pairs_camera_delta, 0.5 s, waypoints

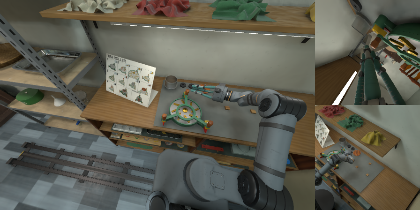R 257 -117 746, -81 -29 52, 12 77 62, 20. Base. Camera 674, 0 -59 -81

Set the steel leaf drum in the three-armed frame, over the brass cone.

position x=-28 y=-29 z=+2 rotation rx=-16.5 ry=+14.4 rz=+2.2 grip=+1 | base forward=+0 left=+0 turn_left=+0.0
